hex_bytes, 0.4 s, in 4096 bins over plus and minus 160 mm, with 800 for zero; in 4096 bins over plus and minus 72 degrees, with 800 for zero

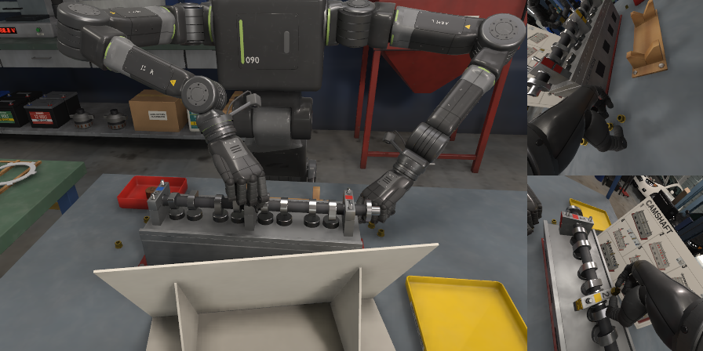R -42 423 618, -1 100 1, 61 1 -79, 9, tips 17 30 106, 18 65 108, 7 43 74, -10 40 64, -22 39 59. L 251 563 736, 0 100 0, 92 0 39, 24, tips 17 -20 106, 17 -74 108, 6 -44 74, -10 -40 66, -21 -39 59. Base. Camera 582, -1 50 86, 100 2 0

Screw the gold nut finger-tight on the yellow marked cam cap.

80F8207FA7FB7FE518E74800800800800800800800800800800801811800800800800800800800800800C14800800800800800800800800800800800800800800800800800800
